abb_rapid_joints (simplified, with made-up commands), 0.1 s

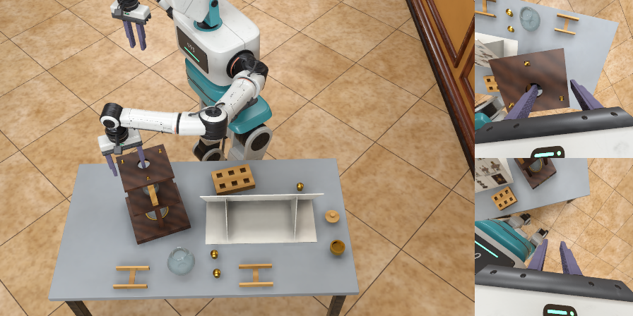R joints 145 39 -98 113 -41 98 40, 290 -141 505, 0 0 -100, 56 -83 0, 32. L joints 105 33 -97 75 -78 94 116, 548 208 333, 0 0 -100, 96 -27 0, 86. Torso joints 397. Base. Camera 806 1252 1655, -34 -51 -79, -81 58 -2
T_ROB_R: MoveAbsJ [144.6,39.0,-98.3,113.0,-40.8,98.3,40.4], v10, fine, tool0;
T_ROB_R: g_MoveTo 32.2;
T_ROB_L: MoveAbsJ [104.6,32.9,-97.0,75.2,-78.4,94.1,116.2], v10, fine, tool0;
T_ROB_L: g_MoveTo 85.6;
Set_torso [396.5];
Set_base [0.0,0.0,0.0];

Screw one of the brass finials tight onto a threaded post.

T_ROB_R: MoveAbsJ [144.6,39.1,-98.3,113.0,-40.8,98.3,40.4], v10, fine, tool0;
T_ROB_L: MoveAbsJ [105.4,32.7,-96.7,74.7,-77.9,95.1,116.1], v40, fine, tool0;
